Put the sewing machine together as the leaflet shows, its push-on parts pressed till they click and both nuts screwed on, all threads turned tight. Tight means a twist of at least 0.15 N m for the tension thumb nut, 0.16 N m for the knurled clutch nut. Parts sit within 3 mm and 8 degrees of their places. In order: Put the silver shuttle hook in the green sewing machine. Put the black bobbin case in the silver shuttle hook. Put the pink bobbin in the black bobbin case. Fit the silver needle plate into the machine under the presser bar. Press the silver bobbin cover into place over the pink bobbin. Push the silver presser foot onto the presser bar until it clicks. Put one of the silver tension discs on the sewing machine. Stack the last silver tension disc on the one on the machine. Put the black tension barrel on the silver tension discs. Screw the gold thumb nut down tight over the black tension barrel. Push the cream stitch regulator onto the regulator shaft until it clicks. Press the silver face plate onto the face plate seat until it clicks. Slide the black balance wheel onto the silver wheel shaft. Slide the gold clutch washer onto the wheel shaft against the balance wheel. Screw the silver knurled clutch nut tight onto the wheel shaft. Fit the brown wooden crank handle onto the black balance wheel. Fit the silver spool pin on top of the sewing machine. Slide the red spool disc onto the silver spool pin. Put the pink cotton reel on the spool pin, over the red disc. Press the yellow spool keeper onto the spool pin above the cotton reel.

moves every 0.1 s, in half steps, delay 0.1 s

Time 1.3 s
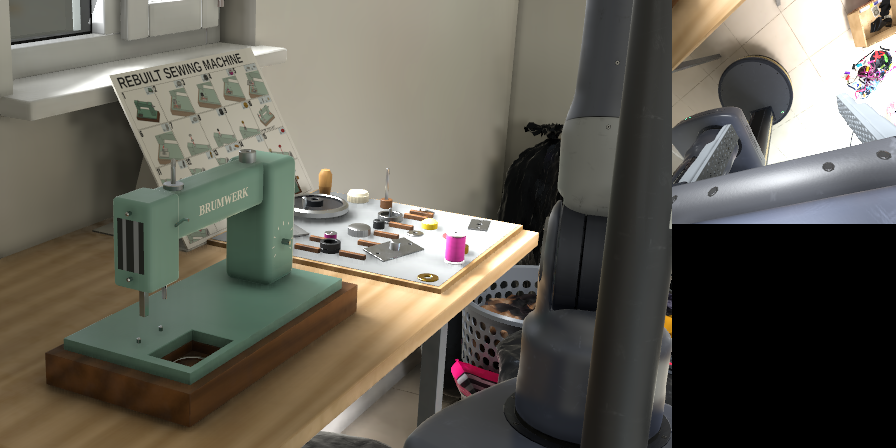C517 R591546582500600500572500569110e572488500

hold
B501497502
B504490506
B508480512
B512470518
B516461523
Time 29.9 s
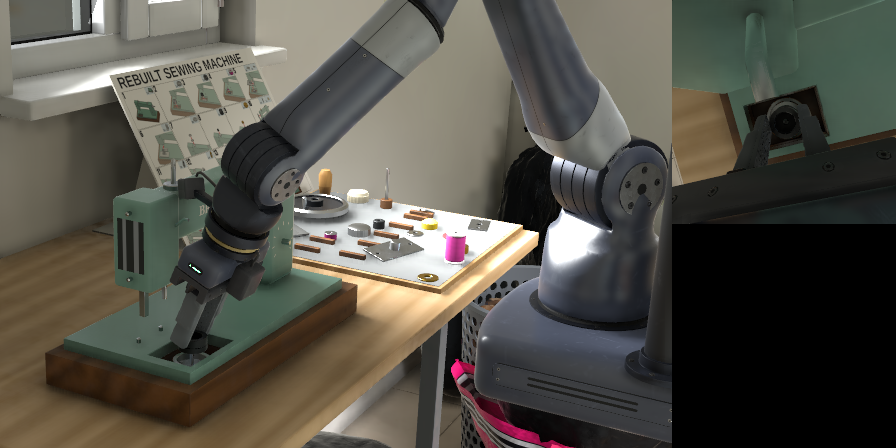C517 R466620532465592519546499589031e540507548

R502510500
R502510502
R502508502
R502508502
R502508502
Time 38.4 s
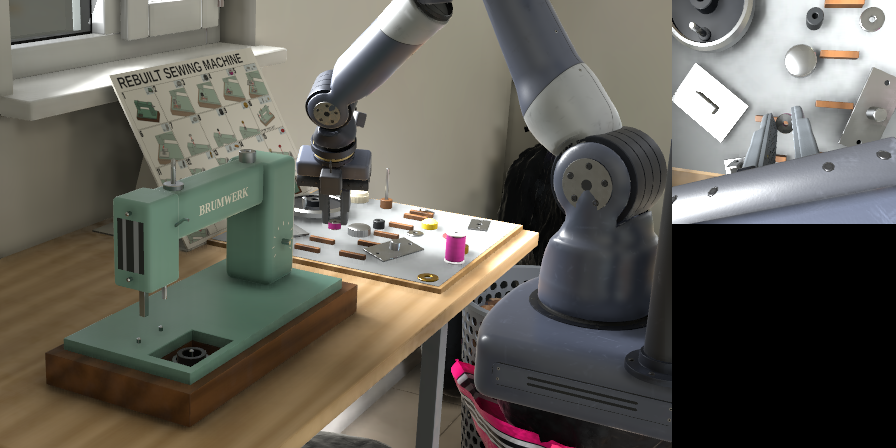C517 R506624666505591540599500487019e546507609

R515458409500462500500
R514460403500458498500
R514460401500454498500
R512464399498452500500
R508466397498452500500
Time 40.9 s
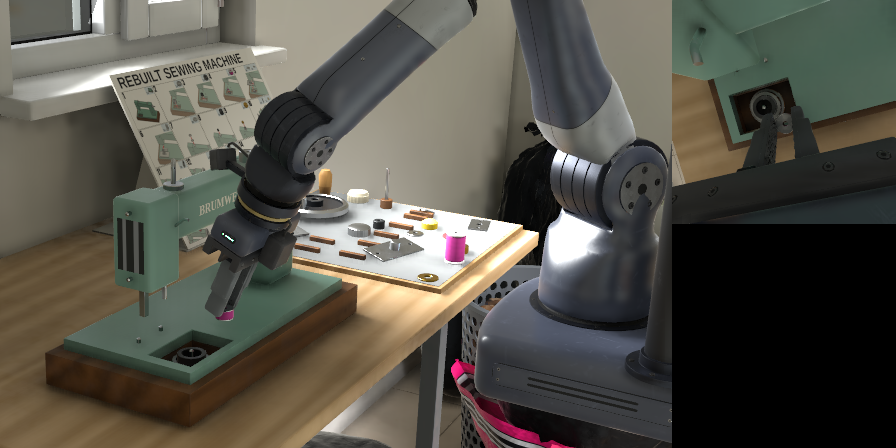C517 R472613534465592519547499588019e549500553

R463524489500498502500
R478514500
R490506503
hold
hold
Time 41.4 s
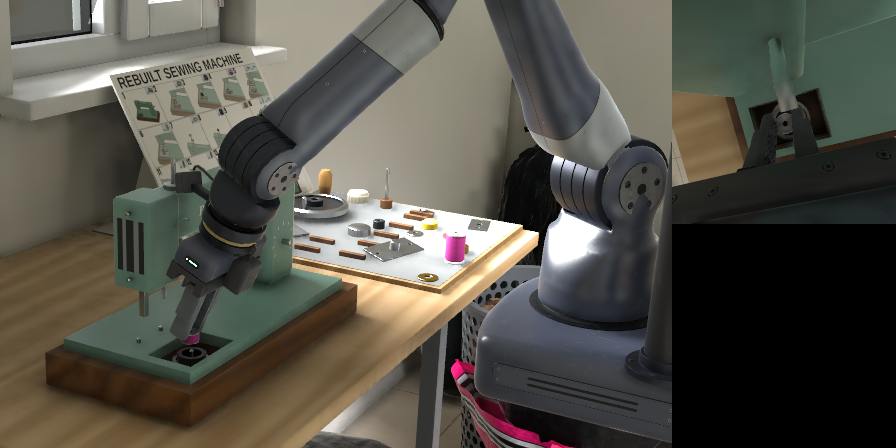C517 R465618532464591519546500589019e540506549

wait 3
R502498504
hold
R502498502
hold
hold
R502500500
R502504500
R504506500500500502500
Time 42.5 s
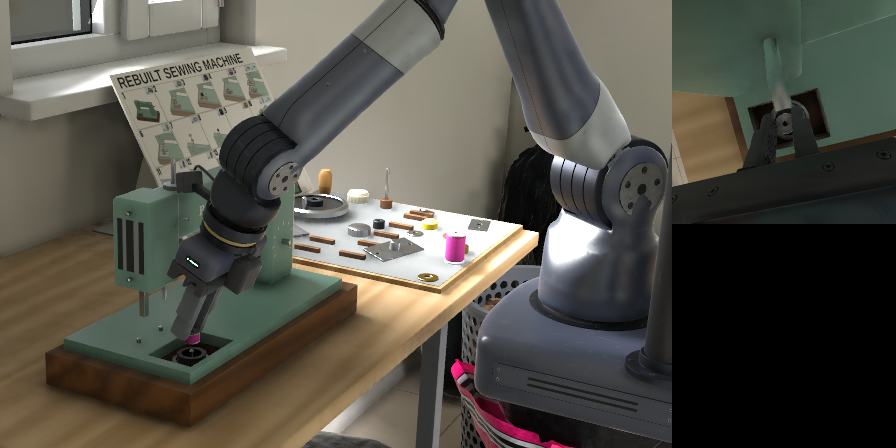C517 R465618532464591519546500589019e540506549

R504506500502500502500
R504508500
R502508500
R502508502
R502508502
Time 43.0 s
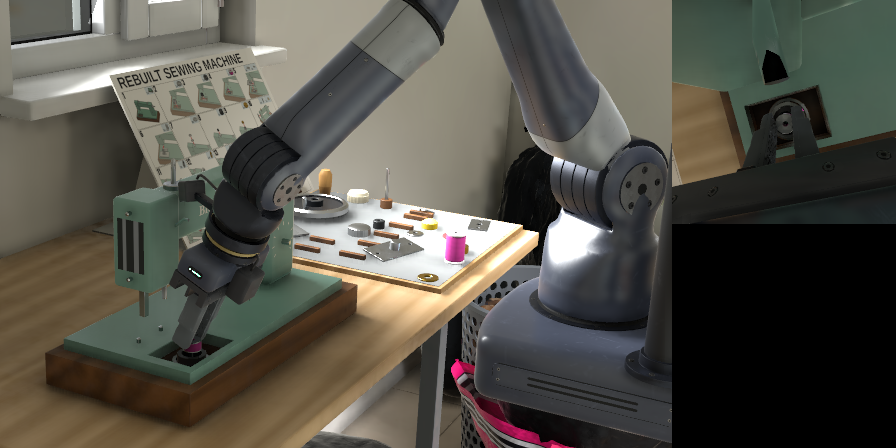C517 R465620531463591520546499589019e540507548

R502508502
R502508500
R500508500
R500506500
hold
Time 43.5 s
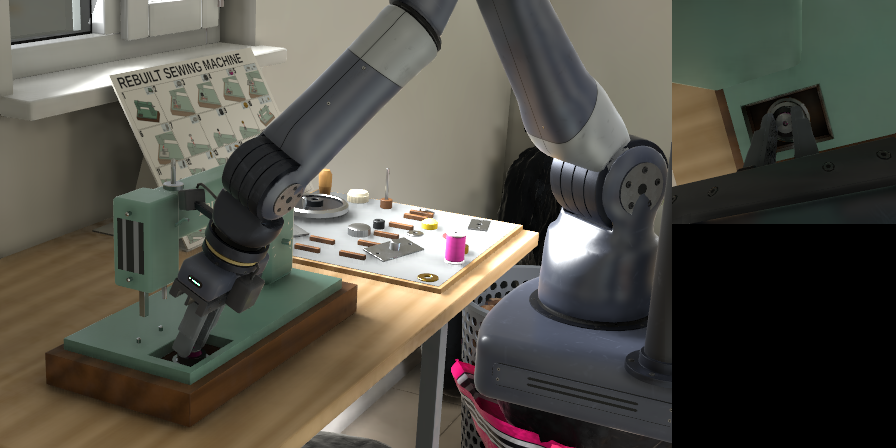C517 R465623532463591520546499589018e538508547

R502500500
hold
hold
R502500502500500500512
hold
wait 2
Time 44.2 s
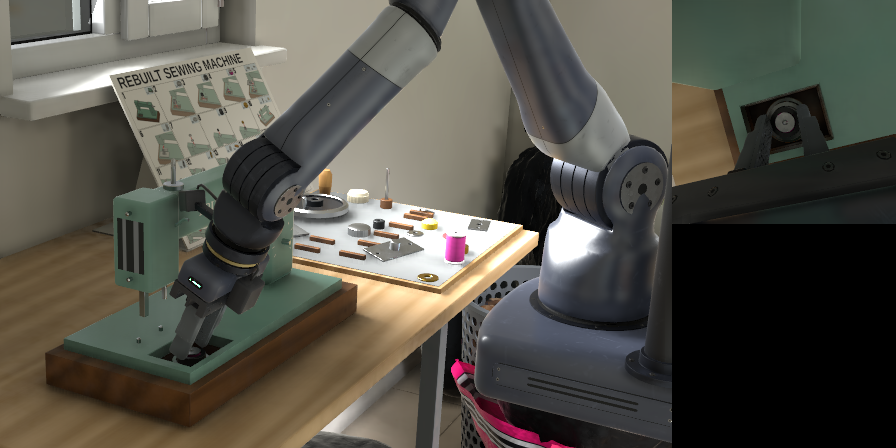C517 R465623532463591520546499589030e538508547

hold
hold
R504494500
R510486499
R519474507
R528466520
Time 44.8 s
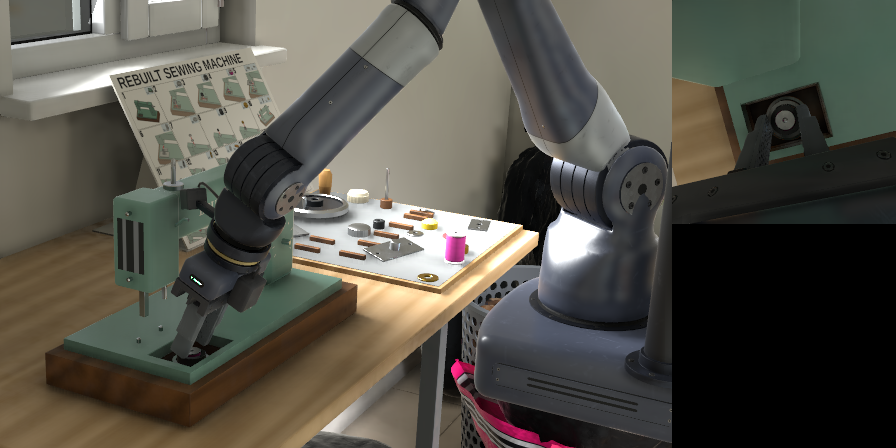C517 R466622531463591520546499589030e539508547

R537466541
R547468558
R554470570
R556470578500500500505
R559470584
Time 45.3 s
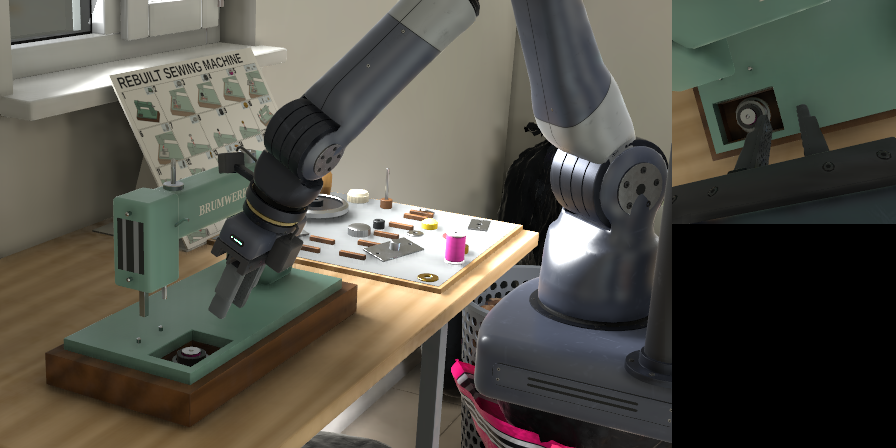C517 R475614541463591520546499589030e551498556

R563472587500500500505
R563474587
R563474589500502500504
R563474589
R561476589500500500505
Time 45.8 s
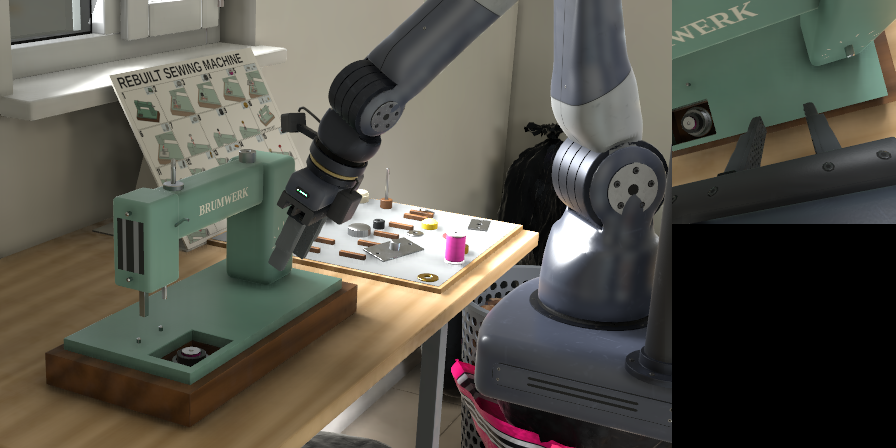C517 R493606567463591519546500589044e570490569

R561480589
R561480589502500500505
R563482591
R563484591502502500504
R561488591
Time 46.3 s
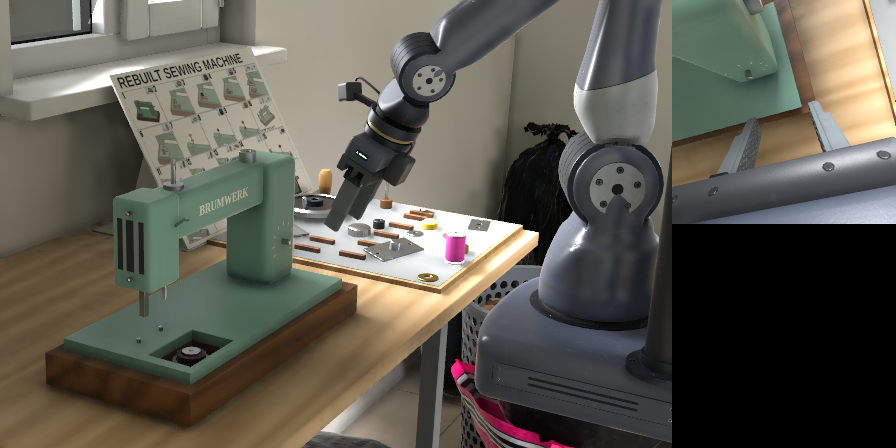C517 R510601591462591519546500589054e591488573

R564490593500500498505
R566492593
R565494591502502500505
R566500593
R567504591502500500504
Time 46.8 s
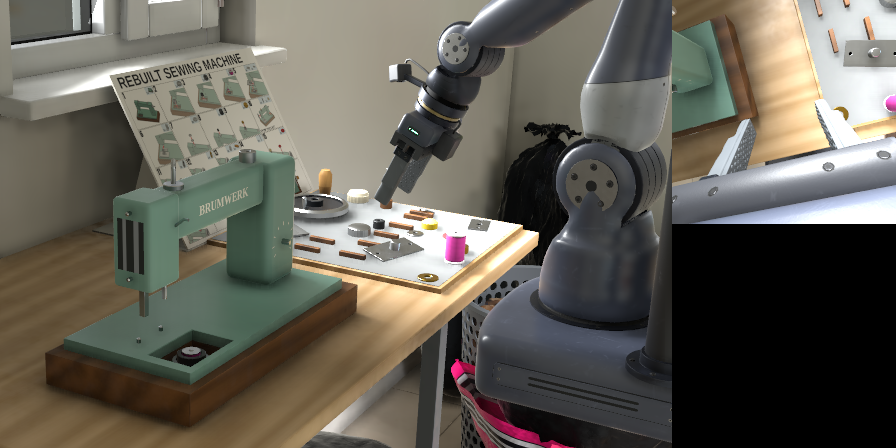C517 R527598615462591518546501589068e599488567

R567508591
R567512591
R567516589502500502500
R567520587502500504500
R569522587502498506500
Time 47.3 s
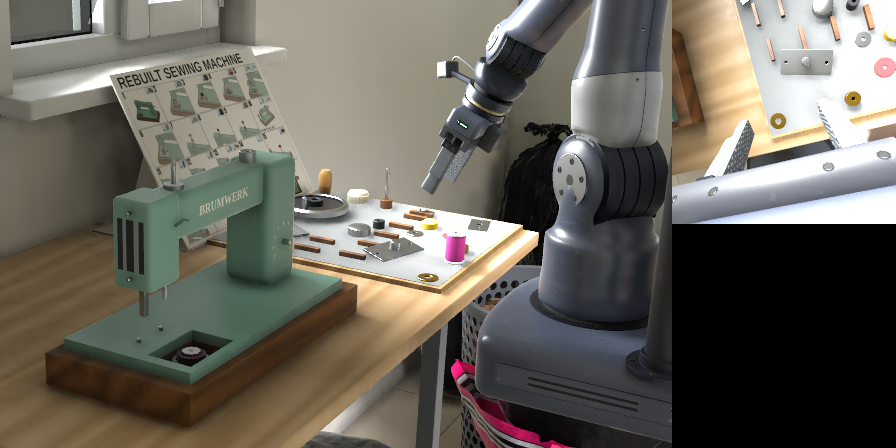C517 R545600639460590519545501589072e590488573

R567524585503496508500
R565526583503496510500
R565526583505494510500
R565528585507492513500
R559530584507490515500
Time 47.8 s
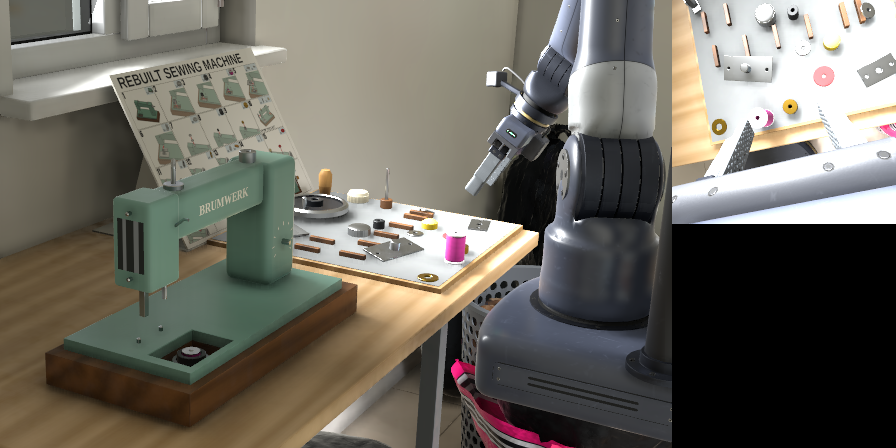C517 R563607662452585519541503591072e590491598

R555534584507488517500
R549536584507486517500
R539542583507486517500
R526548580507488517500
R505550566507490513500
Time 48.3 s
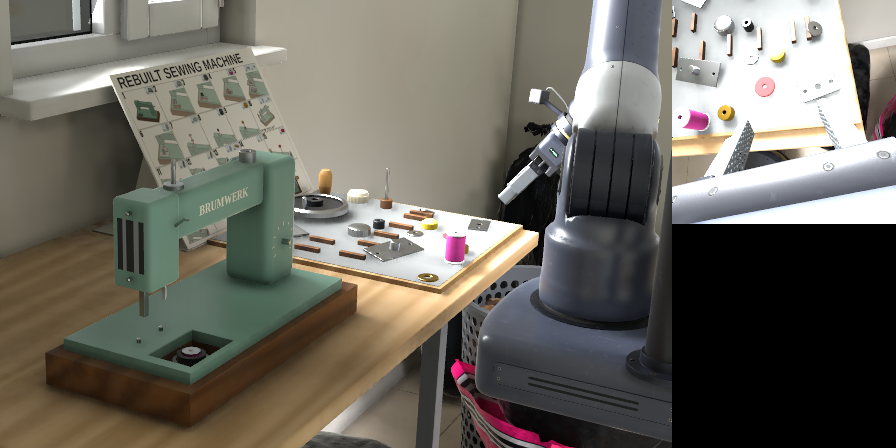C517 R577616685436575517529503596072e603505626

R488550551507492511500
R480536530
R483522513502498504500
R490508503
hold
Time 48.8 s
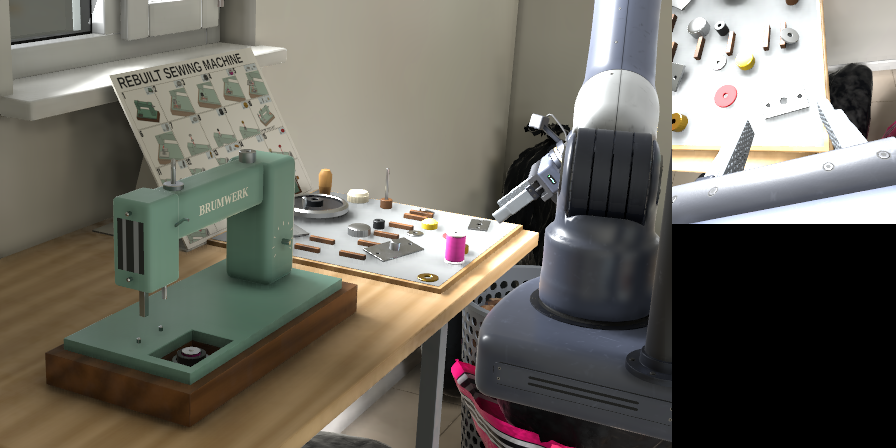C517 R575627697428568516522501597072e606519640

hold
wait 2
R498498498
R498498496
hold
hold
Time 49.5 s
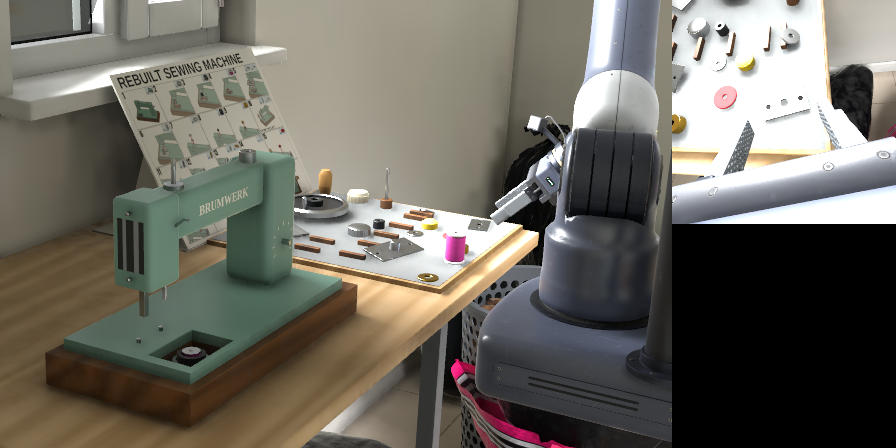C517 R575628697428568516522501597072e606519640

hold
R490506503
R482512505
R476516506
R476518506502500498500
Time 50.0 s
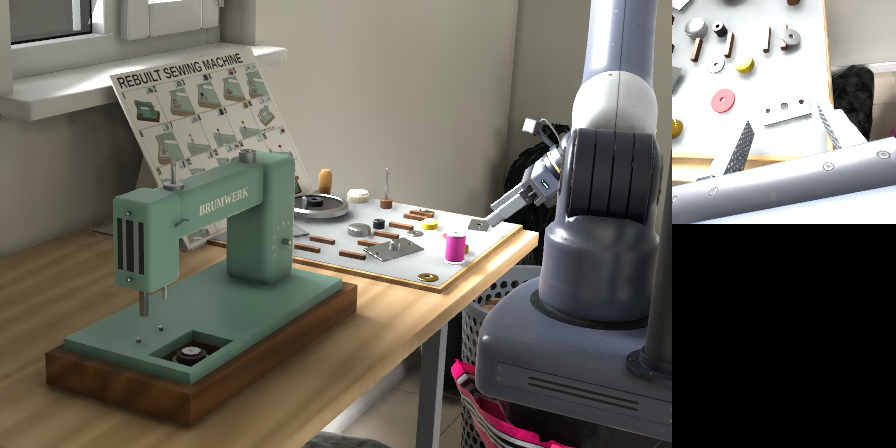C517 R572629698428568516522501597072e605520641

R482514503
R490508503
hold
R498502498500500500460
R498502498500500500460
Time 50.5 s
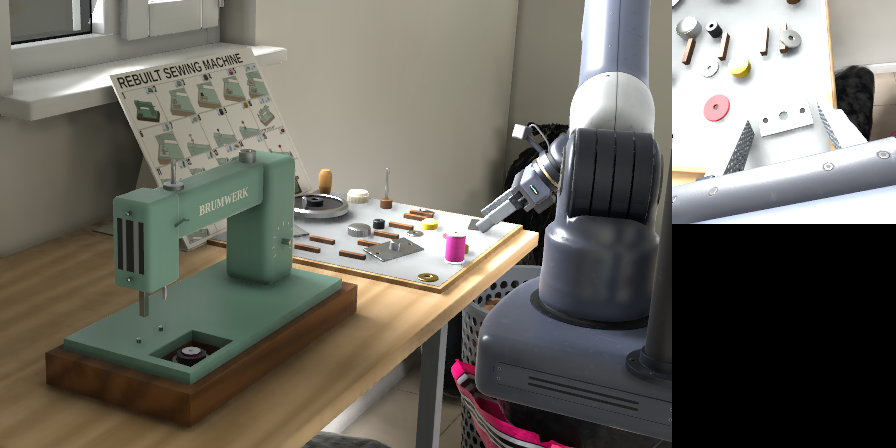C517 R569632699428568516522500597072e603522643

R500502498500500500460
R500502498500500500460
R500502498500500500490
R500502498500500500490
R500502498500500500490
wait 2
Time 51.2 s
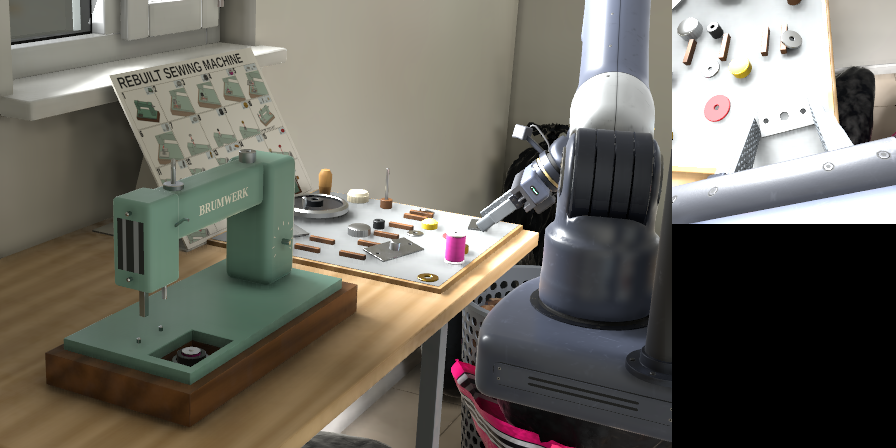C517 R569632699428567516522500597057e603522644

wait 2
R500494498
R498486496
R489472487
R478460474
R462452455500502498500
R451450440498502496500
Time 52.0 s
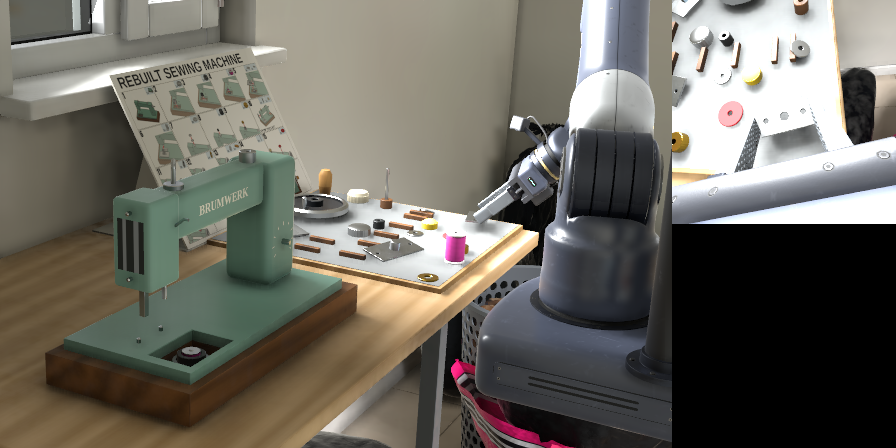C517 R566627696428568516522500597057e601517640

R444452428497502492500
R444454422497502490500
R445456418495502488500
R445458416495502486500
R447460416495504486500
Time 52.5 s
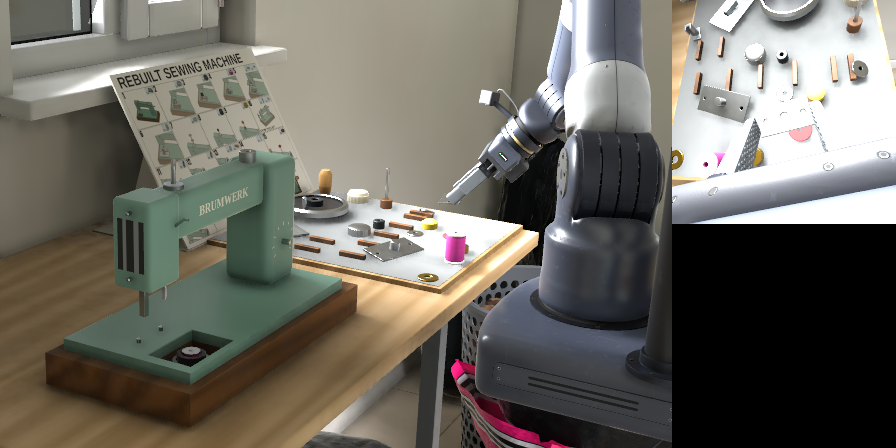C517 R552614677434574517525501597057e591501621

R449460414495504486500
R451462414495504486500
R451464412495504484500
R453466409495504486500
R455466409493504489500
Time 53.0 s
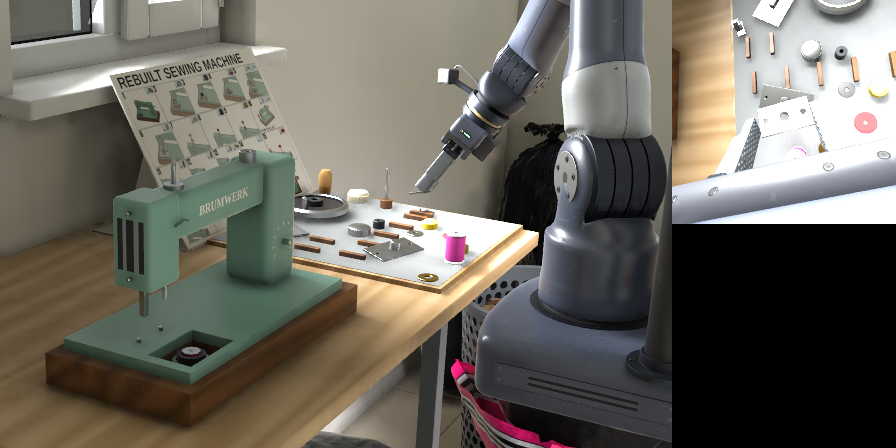C517 R538604653446583516530501596057e584490593

R455468409493504489500
R454472407495504490500
R456474405495504492500
R458476405495504492500
R456478403496504494500
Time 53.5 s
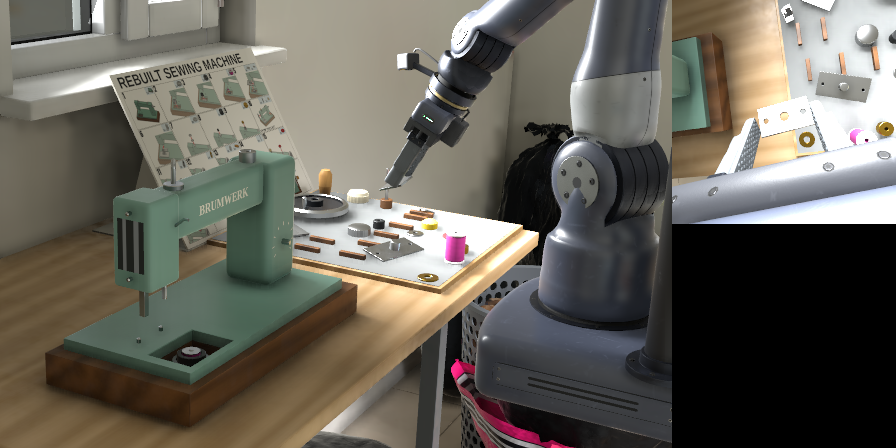C517 R526596627456589515534501594057e592488571

R456480401496504498500
R456484401496504500500
R456488399498504500500
R454492399500504504500
R454496399500504506500
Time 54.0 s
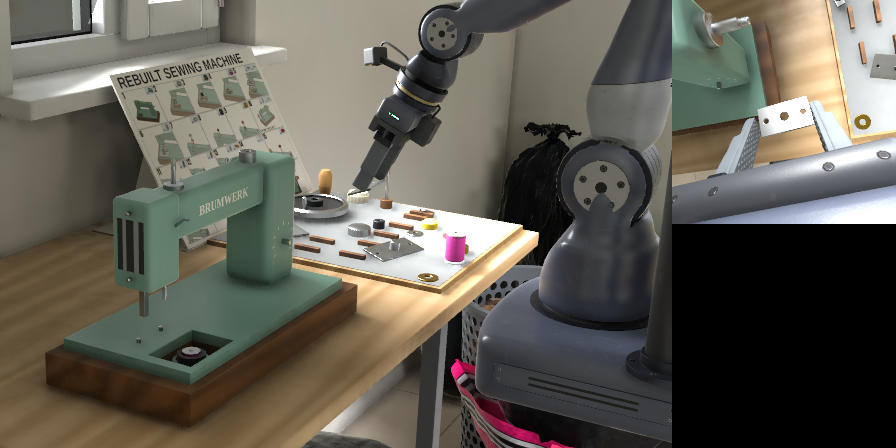C517 R516592603460590516538501593057e603489569

R452500401501504508500
R450506404501504508500
R450512406503502510500
R449518408505502512500
R445524408505504512500
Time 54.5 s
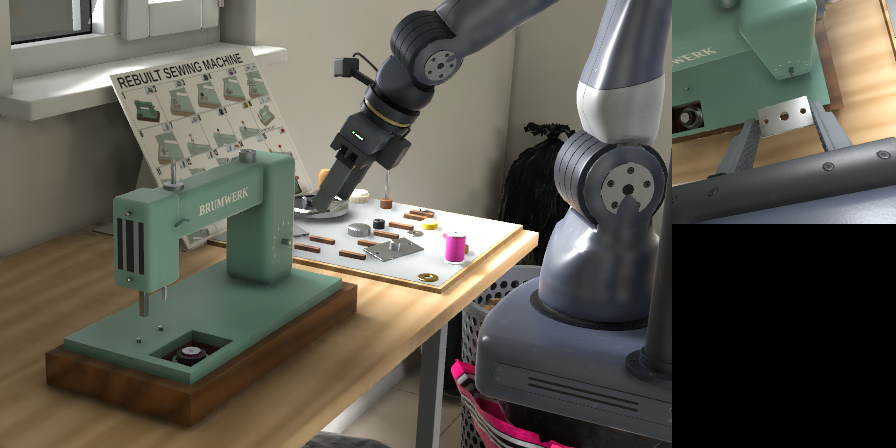C517 R504591577455587520542501591057e594488574

R441530414505504512500
R438536421505502514500
R434542425507502515500
R432546431507502513500
R429548439507502513500
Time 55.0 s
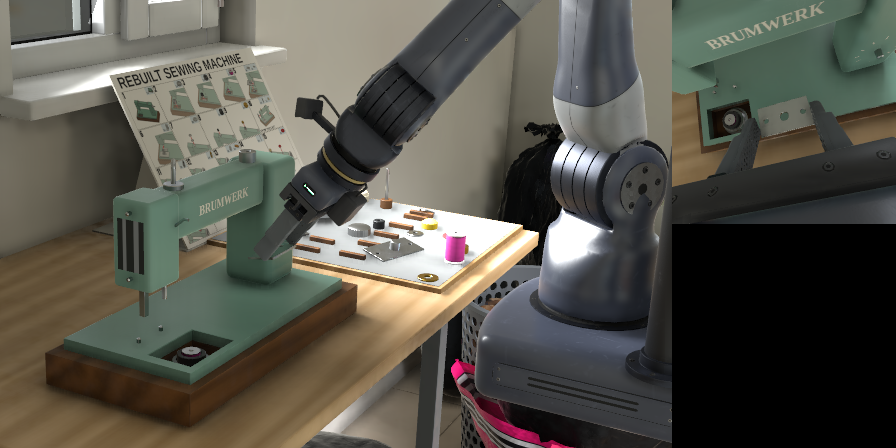C517 R486600550444578527544501590057e568491562

R426550448507502513500
R426550458507502511500
R431548469505502510500
R440540481503502508500
R457528491
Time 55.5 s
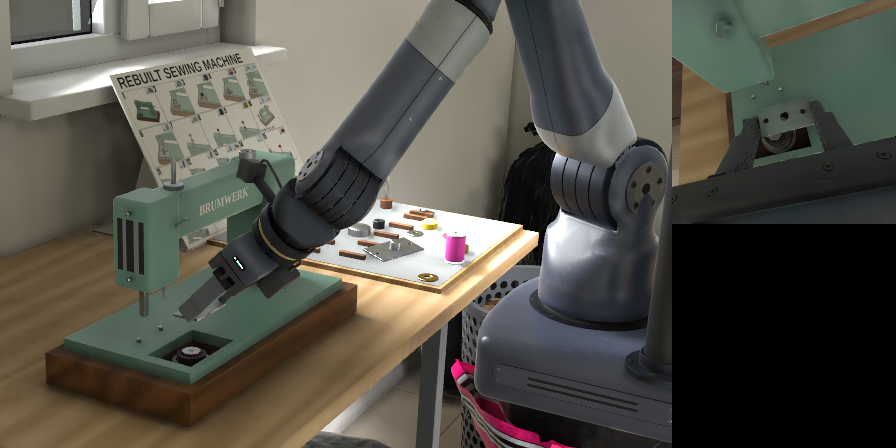C517 R467613536436569533546500589057e546504545

R474518498
hold
R498502502
hold
hold
hold
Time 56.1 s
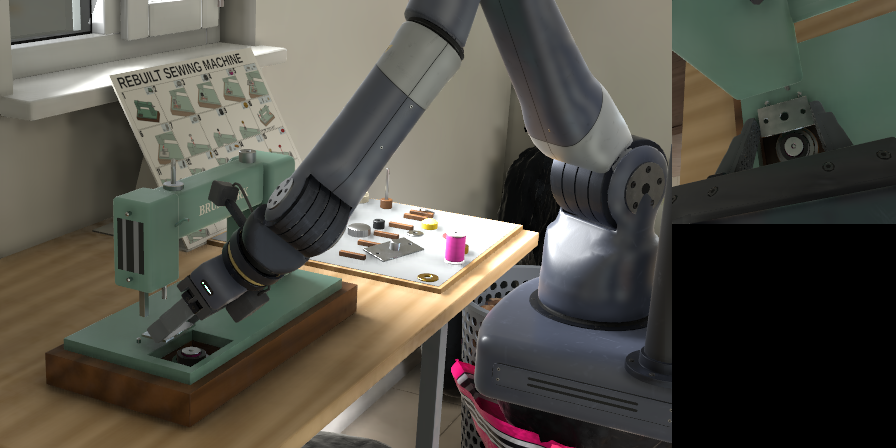C517 R460617534435568533546501589057e540509542

hold
R502500504
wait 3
R500498502
R496498504
R494498506502500502500
R493498507
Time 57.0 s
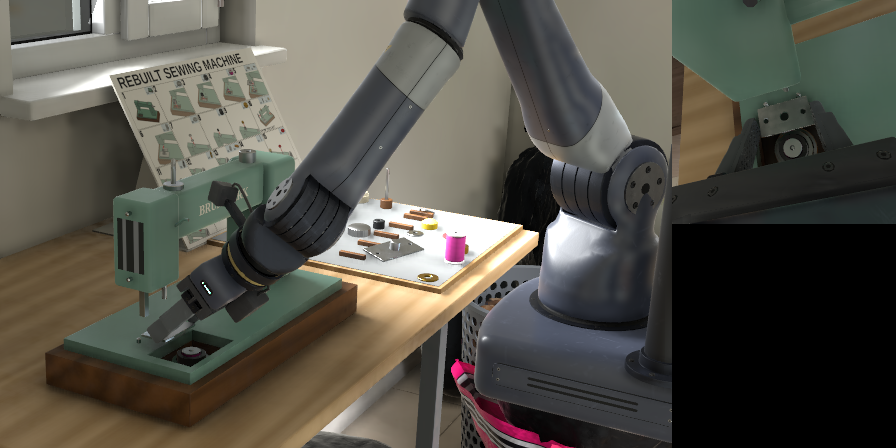C517 R460617535435568533546501589057e540509542

R493500507
R491500507
R491500507
R491498507
R493498507500500502500
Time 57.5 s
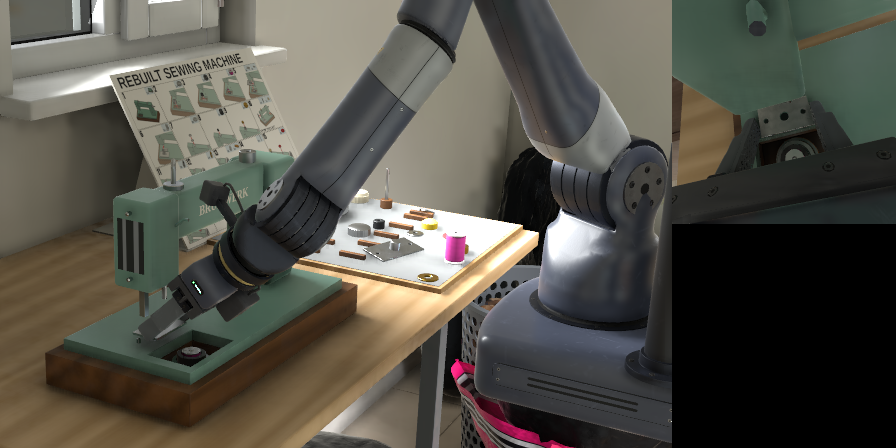C517 R457617536434567534546500589057e538510543

R492500505
R492500505
R493500507
R496504504
R500506502
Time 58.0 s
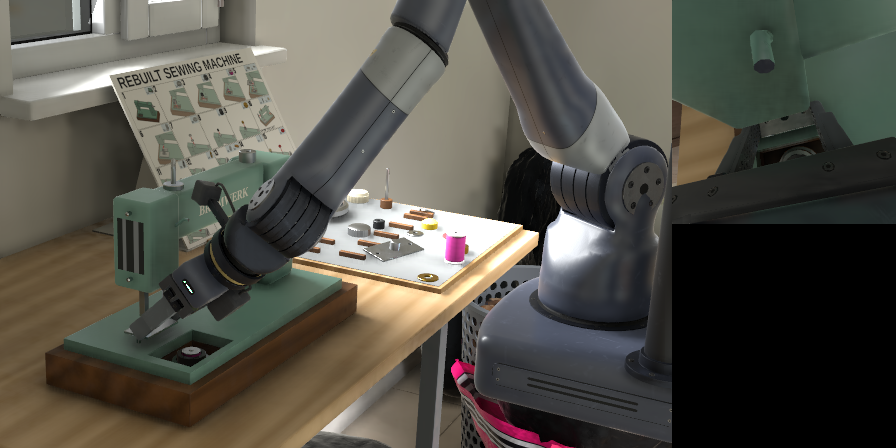C517 R454618537434567534546500589057e537511543

R502508502
R502508502
R500506502
R500504502
R502504502
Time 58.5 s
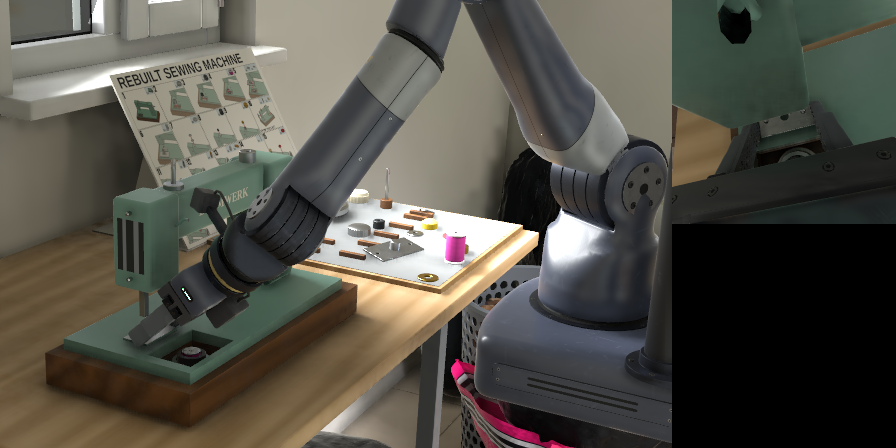C517 R454620538434567534546500589057e535512543

hold
hold
R502498502
hold
hold
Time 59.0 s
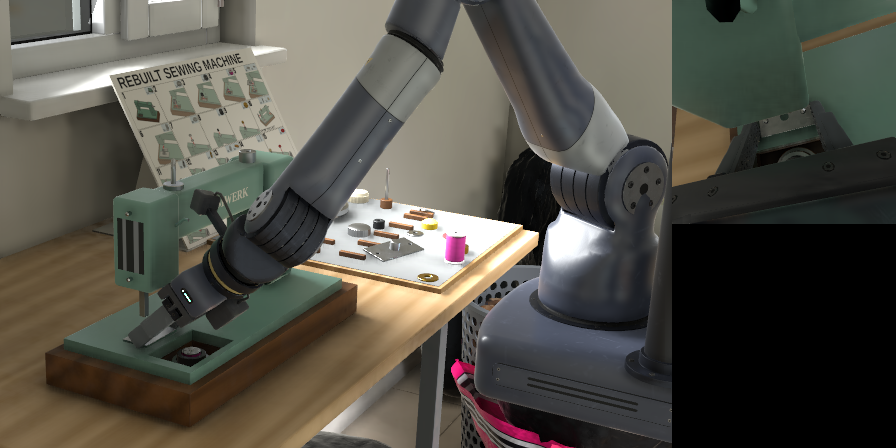C517 R454620538434567534546500589057e535512542

hold
R500498502500500500510
hold
hold
R502500500
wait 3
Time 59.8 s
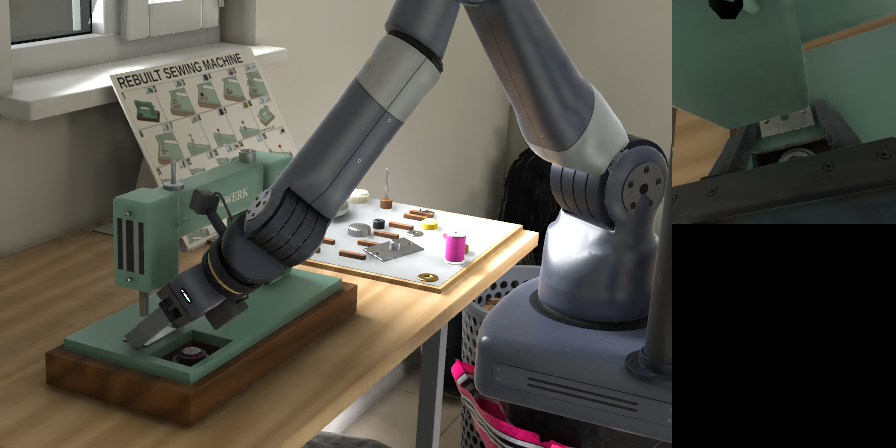C517 R454620538434567534546500589067e535513542

R508494499
R516490497
R530480500
R546474504
R561466515500502502500
R573464530500504500500
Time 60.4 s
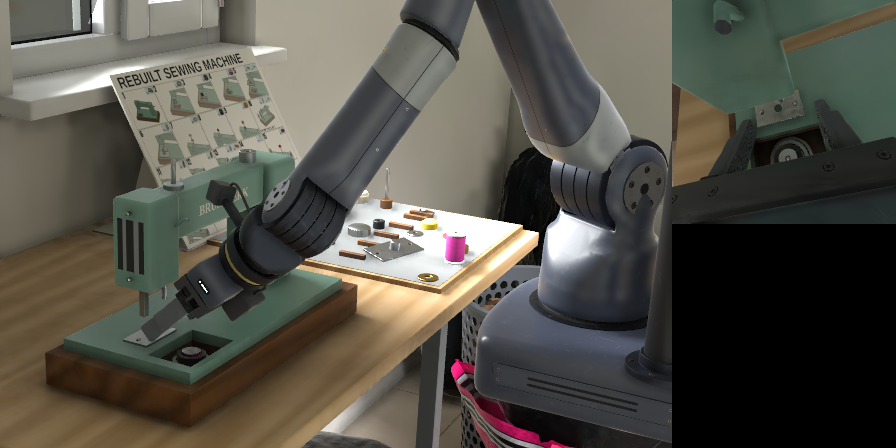C517 R460617537434567534546500589067e540508543

R582462544498510500500
R585462553496520500497
R585460561494530500500
R585460565492538499496
R586458571490546499500
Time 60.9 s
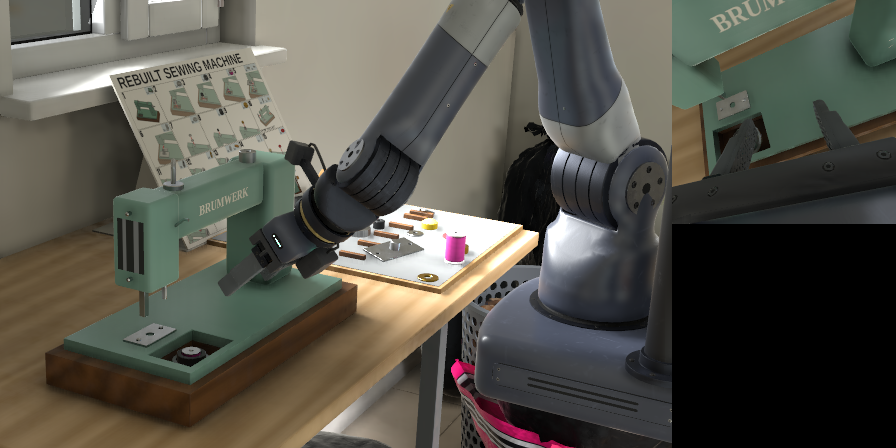C517 R481606549438567541558503581064e556497552

R582458576488550499500
R579458582488554499500
R573458586488556499496
R565460591486558499500
R558462596486558499497
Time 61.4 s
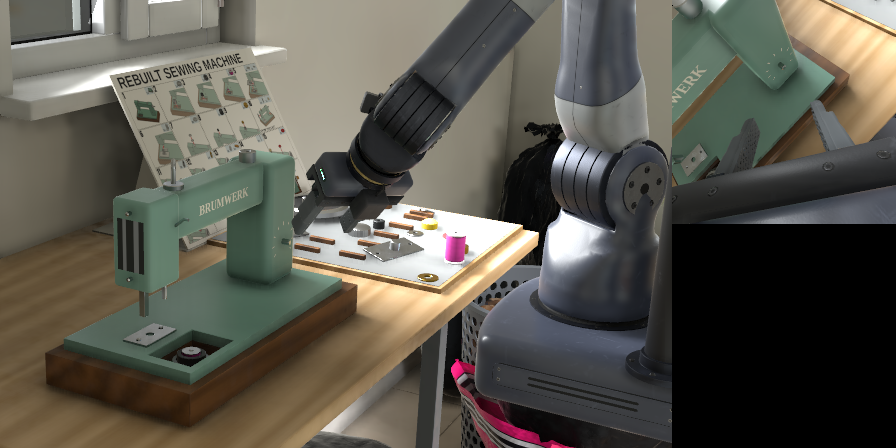C517 R501597568459573555585510551058e574489565

R548466599486560499500
R536470601486562499500
R524476604488560499500
R513482609488560499496
R501492608488560499500
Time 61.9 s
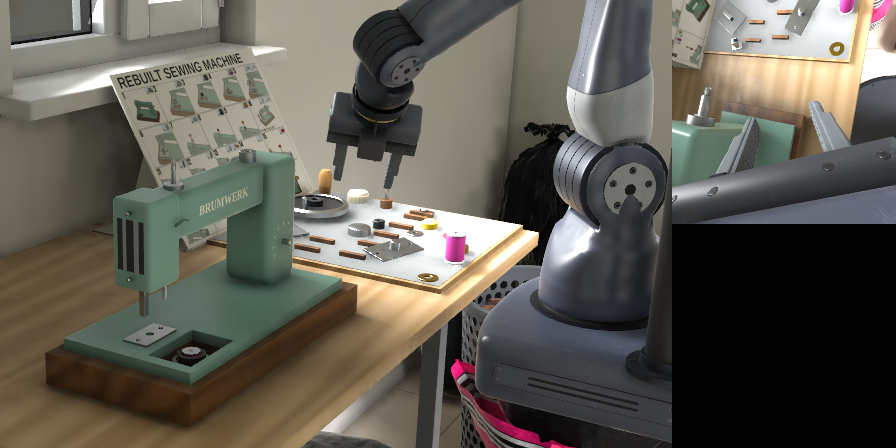C517 R515587597494582557599513492055e584488573

R488500607486560501500
R480510606488558501500
R472518603488556499500
R464526599488552499500
R459530596490550501500
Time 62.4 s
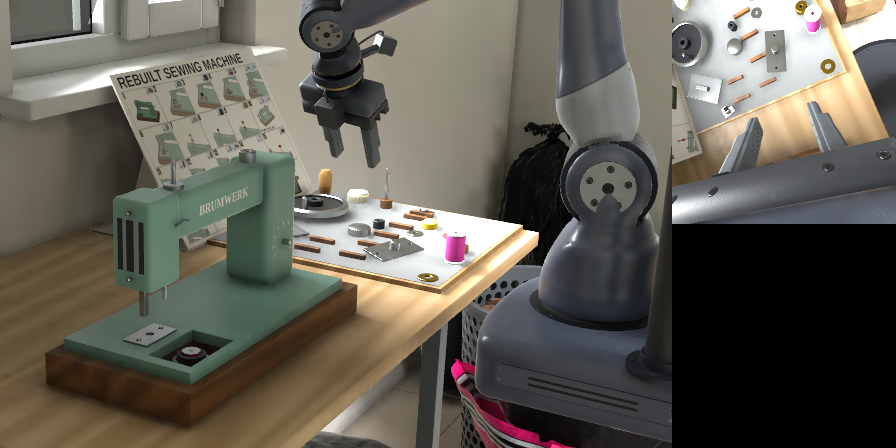C517 R511588624523588541580507440051e566491580

R459536592492544501500
R457542590492538501500
R455546586494530500500
R453550584496520500500
R452554582498510502500
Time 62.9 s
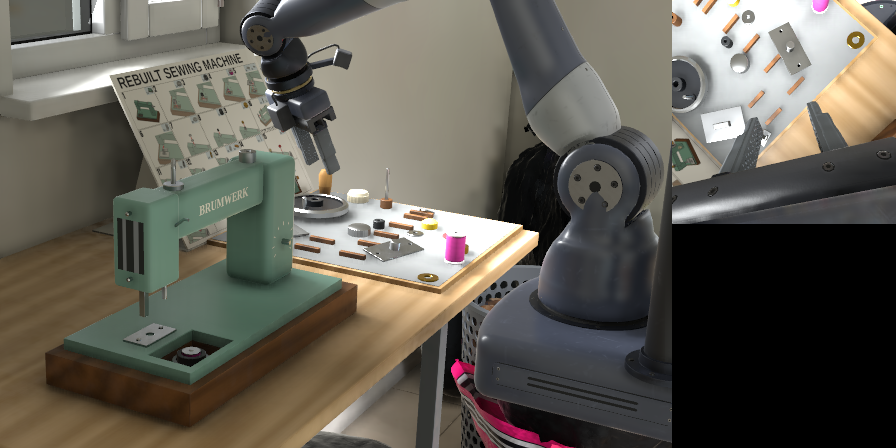C517 R499598649536591522551500414051e543505600

R454558582
R456560580
R458562576
R463560565
R472554552
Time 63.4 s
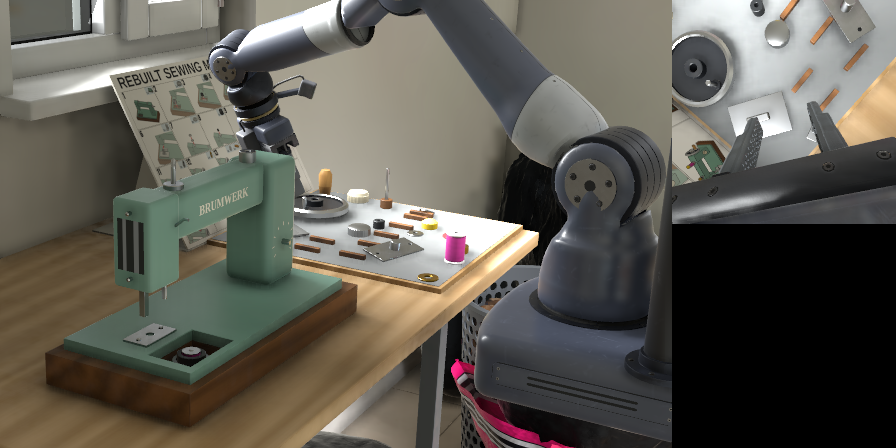C517 R487613669536591518546499411051e529526616

R483538535
R492522521
R497510508
hold
hold
